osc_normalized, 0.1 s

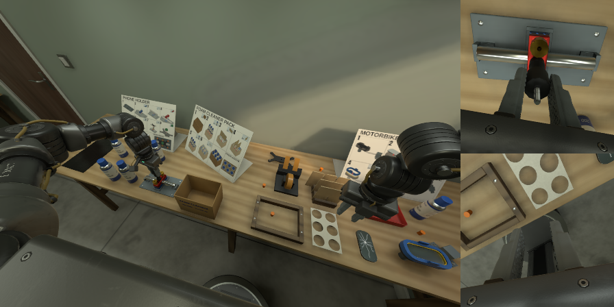R 420 -290 242, 0 0 -100, -34 -94 0, 31. L 499 498 104, 0 0 -100, 19 98 0, 25. Base. Camera 128 20 726, 68 17 -71, 24 -97 0

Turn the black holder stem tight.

[0.000, 0.000, 0.000, 0.000, 0.000, 0.000, 0.44, 0.000, 0.002, -0.001, 0.007, -0.001, -0.350, 0.99, 0.000, 0.000, 0.000]
